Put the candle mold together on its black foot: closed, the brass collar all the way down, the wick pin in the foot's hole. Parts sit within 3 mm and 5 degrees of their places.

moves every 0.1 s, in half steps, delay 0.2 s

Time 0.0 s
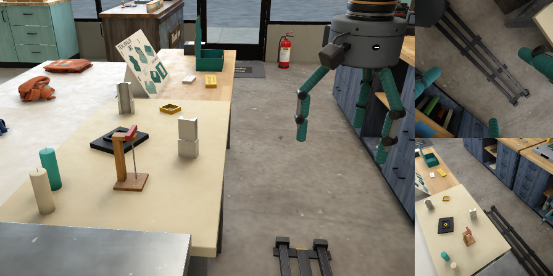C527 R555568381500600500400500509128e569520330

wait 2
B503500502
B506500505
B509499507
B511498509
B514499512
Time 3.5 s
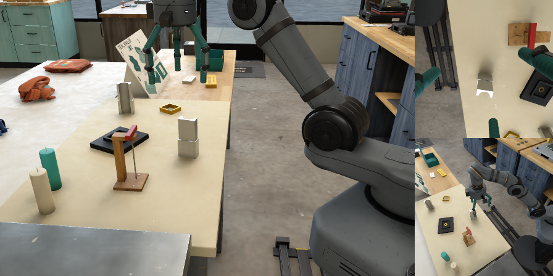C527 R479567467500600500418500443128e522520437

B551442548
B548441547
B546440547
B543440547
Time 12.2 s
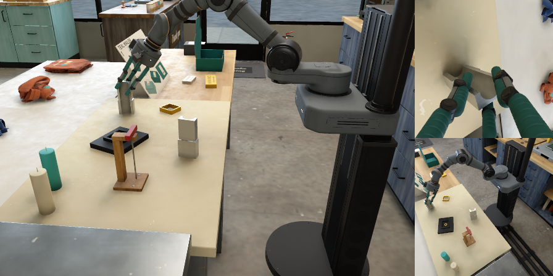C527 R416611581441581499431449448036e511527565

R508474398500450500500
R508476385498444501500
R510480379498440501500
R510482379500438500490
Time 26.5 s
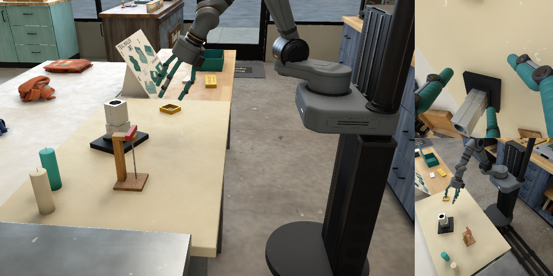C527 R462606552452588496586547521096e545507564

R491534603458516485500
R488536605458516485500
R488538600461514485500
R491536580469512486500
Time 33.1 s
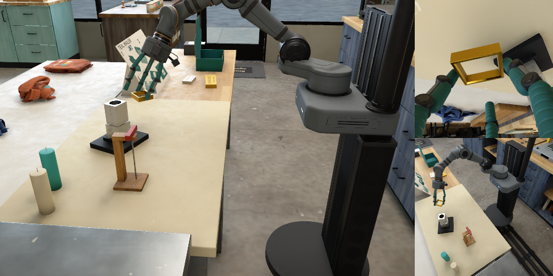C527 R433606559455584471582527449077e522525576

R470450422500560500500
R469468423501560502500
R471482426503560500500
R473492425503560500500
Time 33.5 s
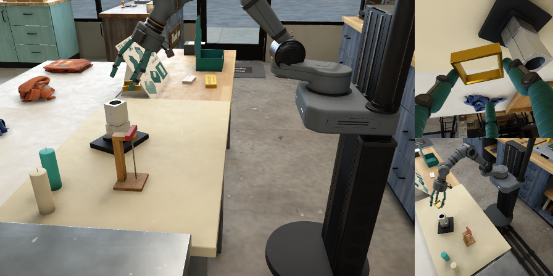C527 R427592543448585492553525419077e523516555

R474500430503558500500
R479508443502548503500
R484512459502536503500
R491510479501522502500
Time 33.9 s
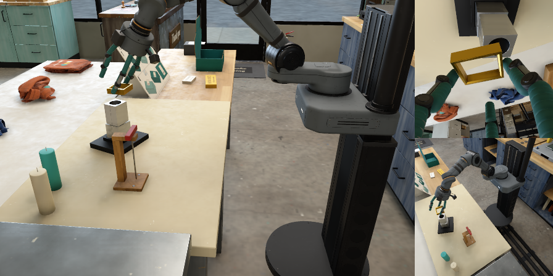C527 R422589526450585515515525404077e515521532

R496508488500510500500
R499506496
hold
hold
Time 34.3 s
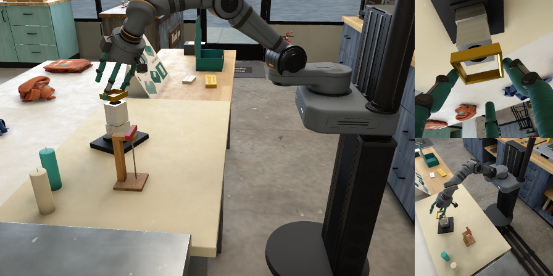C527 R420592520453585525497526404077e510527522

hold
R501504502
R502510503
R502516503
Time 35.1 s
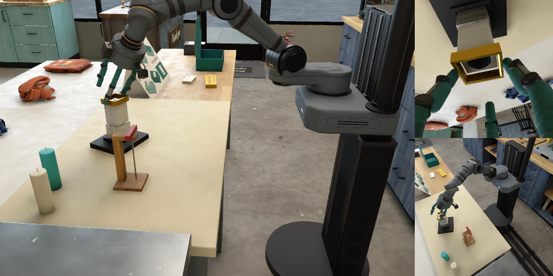C527 R420596521453585525497527404077e510527522

R501546502
R500546500
R502544499
R502536499
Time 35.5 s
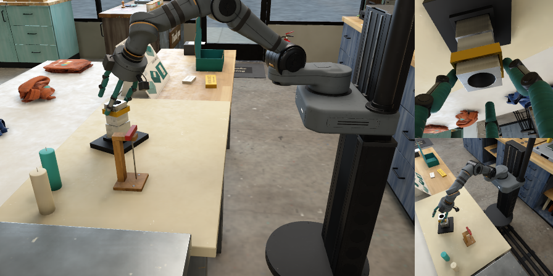C527 R420606521453584526497527404077e509529522

R502526499
R502516499
R500510500
hold
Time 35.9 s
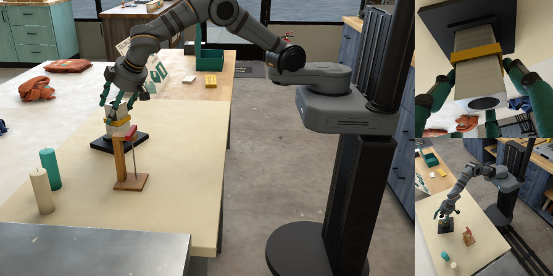C527 R420613521453584526497527404077e507532522

hold
R500500500
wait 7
R500500500500500500526
hold
hold
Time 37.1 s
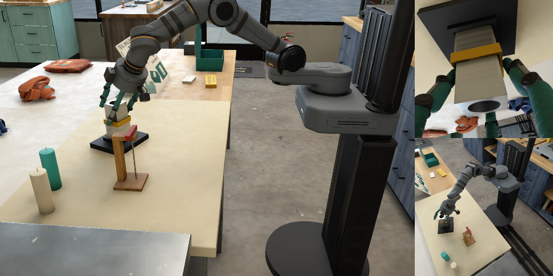C527 R420613521453585525497527404077e507532522

hold
hold
hold
R500498500
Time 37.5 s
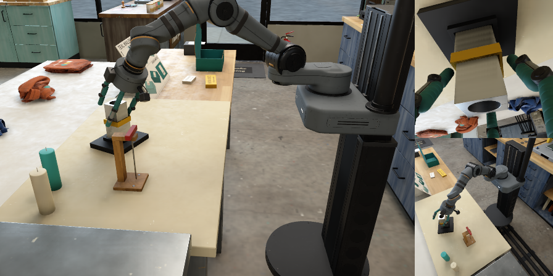C527 R420613521453585525497527404098e507532522

R502494499
R506484498
R511466494
R515450491
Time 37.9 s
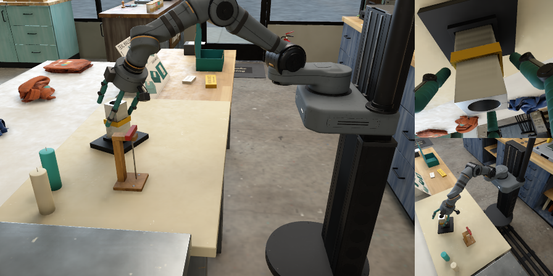C527 R420613521453585525497527404103e507532522

R520438487
R527434482500498500500
R538440468501494502500
R552452453501492504500
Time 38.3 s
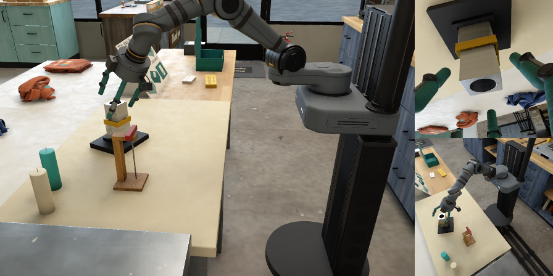C527 R423605519453584525497527404103e511527522

R566464432502488506500
R573472414502482506500
R572478400502480509500
R563480391502480509500
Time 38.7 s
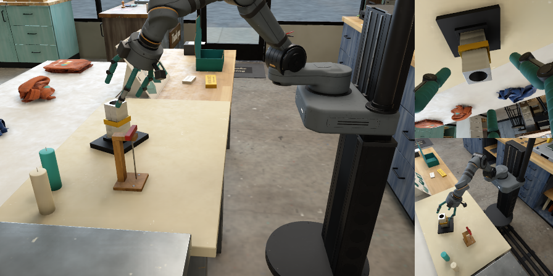C527 R434592509448583522502527404103e523517520

R548480385505480509500
R534480380505480509500
R519484380503480510500
R506488387503480510500
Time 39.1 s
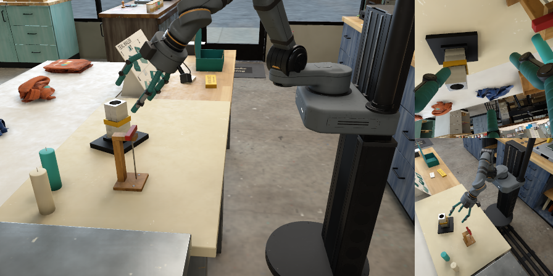C527 R448587487439578515515530406103e535511513

R496494407503484508500
R490502432502488506500
R491508462
R493510485500496503500
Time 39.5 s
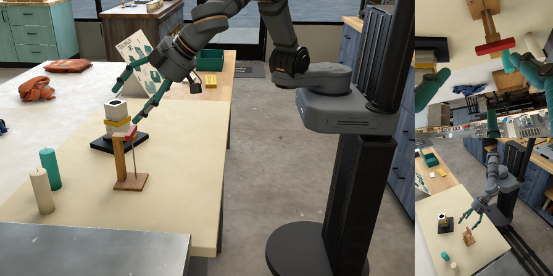C527 R451584463432573508526534409103e537514501

R495504496
R499502498
hold
hold
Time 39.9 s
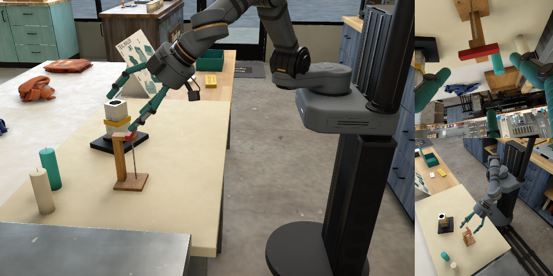C527 R449586458431572506528535410103e536516497

R497508502
R491516502
R486530501
R483538501
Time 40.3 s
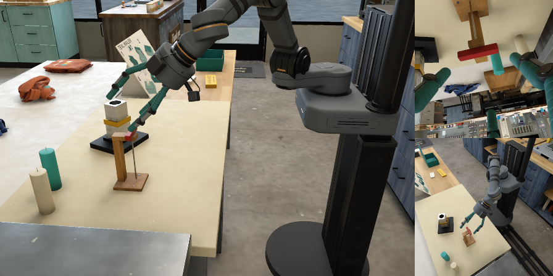C527 R449586457431572506528534410103e536516497

R484540502
R487534503
R491522502
R496512501
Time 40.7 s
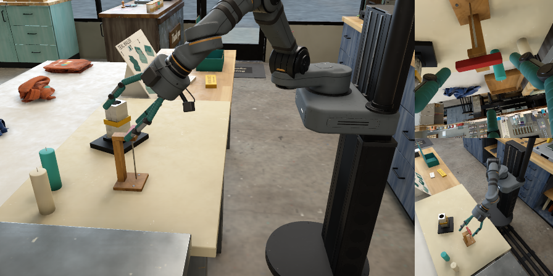C527 R446594458431572506528535410103e532520496

hold
hold
hold
R500500500500500500471
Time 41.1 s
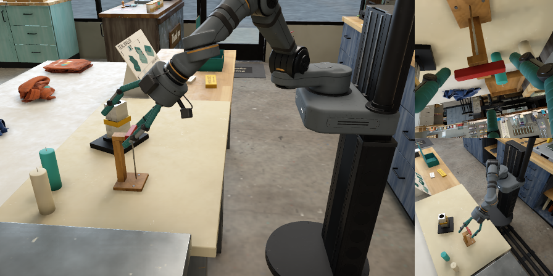C527 R444597458431572506528535410103e531521495

hold
hold
hold
hold
hold
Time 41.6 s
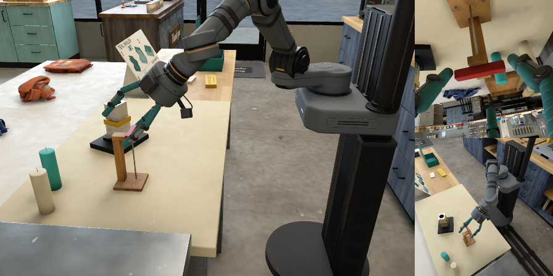C527 R444597458431572506528535410092e531521495

hold
hold
hold
hold
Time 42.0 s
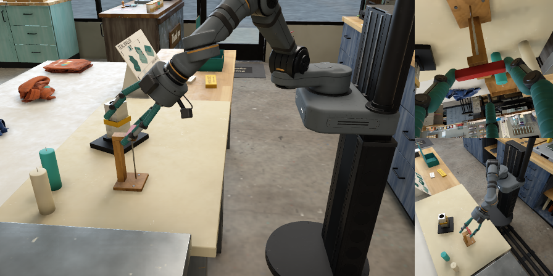C527 R444597458431572506528535410081e531521495

R500494500
R500482500
R500460500
R500438500
R500416500
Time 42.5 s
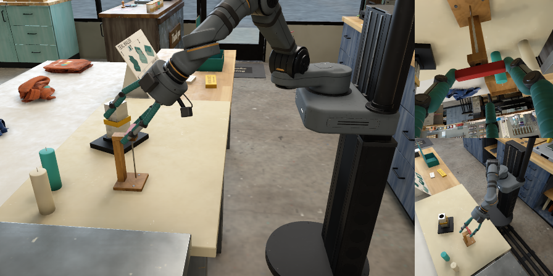C527 R444596458431572506528535410081e531521495

R500402500
R500400500
R500406500
R498416501
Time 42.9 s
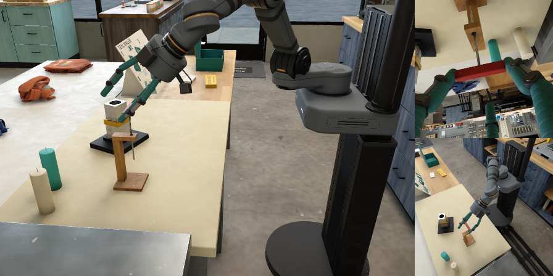C527 R444579458431572506528534410081e534516497

R496428508500502500500
R491436522500504500500
R482442542501508502500
R471448568501514502500
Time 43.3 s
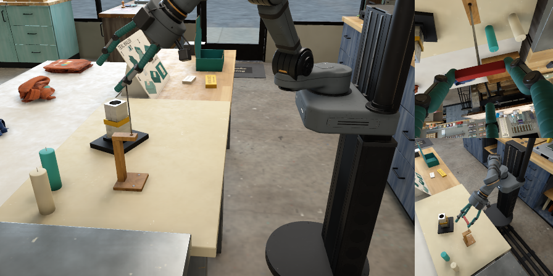C527 R444560459431572506528534410081e536515497

R464454591500518500500
R459464607500520500500
R456476617501522502500
R455494618501522502500
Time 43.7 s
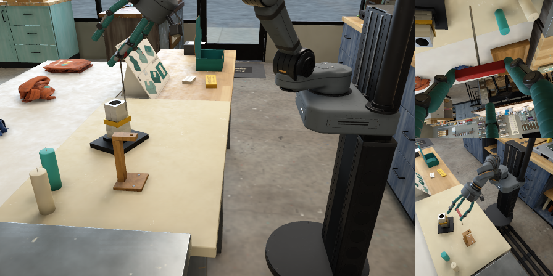C527 R439549472432572511521534408081e532516499

R455510618501522502500
R457526614500522500500
R460540609500520500500
R464546594501516502500
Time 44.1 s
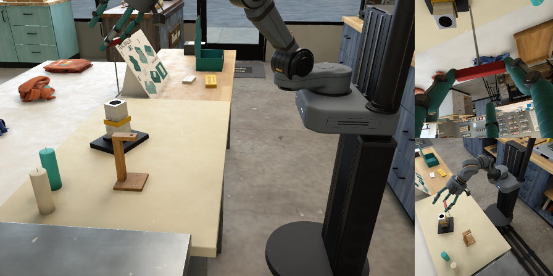C527 R429547497434572522505534406081e524518507

R472546575501512502500
R482538549500508500500
R492526526500504500500
R497514510500502500500
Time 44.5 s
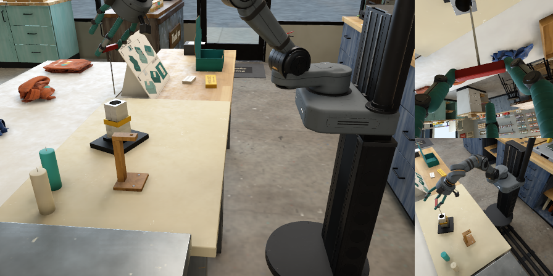C527 R421555516438572530494534406081e520519516

hold
R500500500
hold
hold
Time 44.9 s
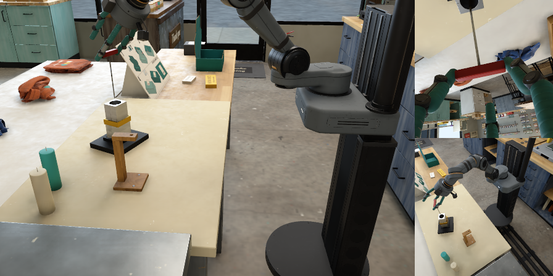C527 R419560521439572532491534407081e519519517

R500508500
R502518499
R502538499500502500500
R502556499
R500572500
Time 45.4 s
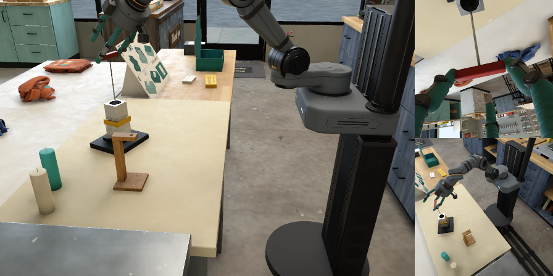C527 R420562521439572532491534407081e519519518

R501582502498500501500
R501586502
R502580499
R502562499
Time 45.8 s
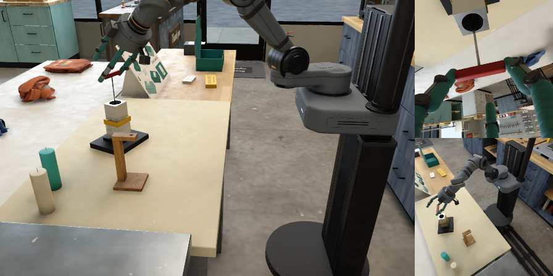C527 R420579522438572533490534407081e520518518

R502540499
R500518500
hold
hold
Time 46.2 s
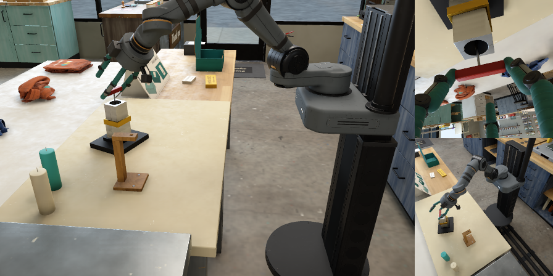C527 R420591521439572533490534406081e518520518

hold
R501504502
R503510500
R502520499
R502524499503500500500
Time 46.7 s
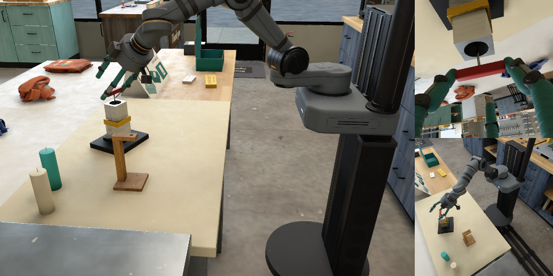C527 R420591521439572533490534406081e517520518

R500526500
R499524498
R500518500
R500510500
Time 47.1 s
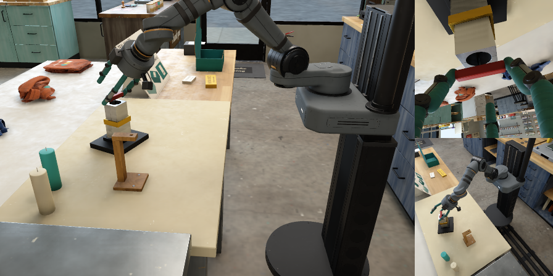C527 R420596521438571533490535407081e516522517

hold
hold
R500502500500500500522
hold
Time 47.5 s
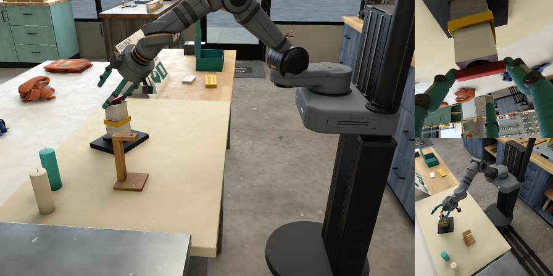C527 R420598521438571533490535407081e516522517

hold
hold
hold
hold
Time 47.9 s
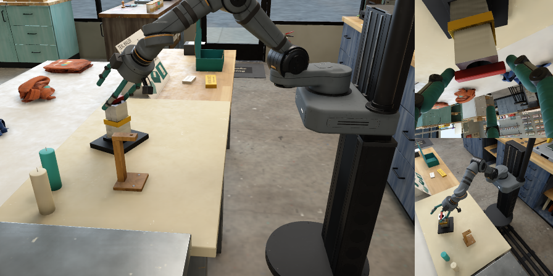C527 R420599521438571533490535407095e516522517

R502496499
R504488499
R509476495
R514460492
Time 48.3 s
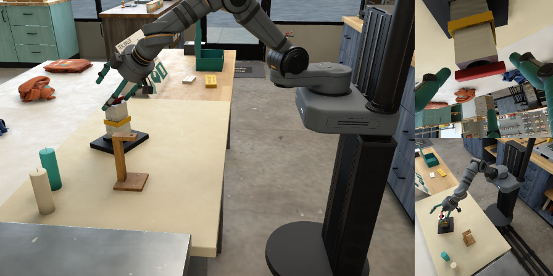C527 R420598521438571533490535407103e516522517

R520446487
R523434487
R523434487
R521442489
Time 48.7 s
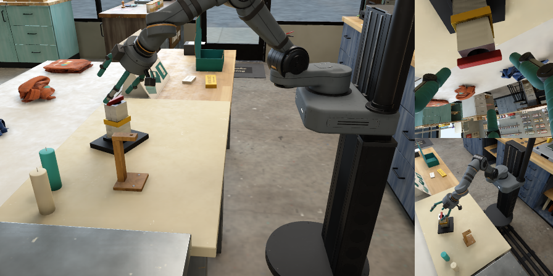C527 R423590520438571533490535407103e520518517

R515456491
R511470494
R506484498
R502494499
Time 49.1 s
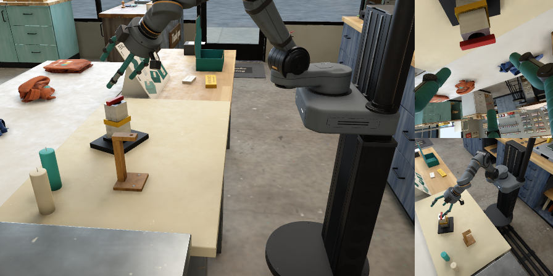C527 R428578517438571533490534407103e526514517

hold
hold
hold
hold
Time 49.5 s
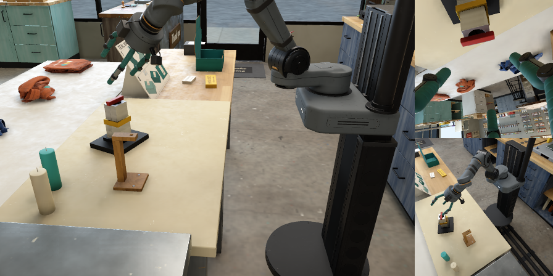C527 R428576517438571533490535407103e527514517

hold
hold
hold
hold
